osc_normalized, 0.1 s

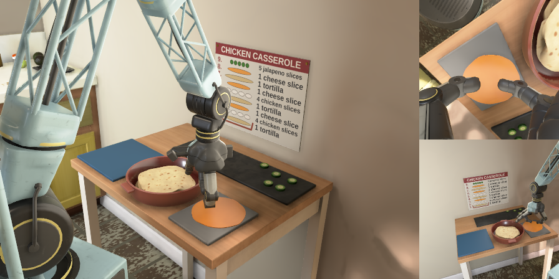R 526 -89 927, 3 3 -100, 77 64 4, 29, tips 0 -27 157, 30 124 157, 0 25 160, -30 124 157. Base. Camera -273 -534 1496, 80 44 -40, 49 -87 2

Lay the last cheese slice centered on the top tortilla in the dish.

[-0.032, -0.095, -0.052, 0.003, -0.002, -0.051, 0.62, 0.000, 0.000, 0.000, 0.000, 0.000, 0.000, 0.000, 0.000, 0.000, 0.000, 0.000, 0.000, 0.000, 0.000, 0.000]
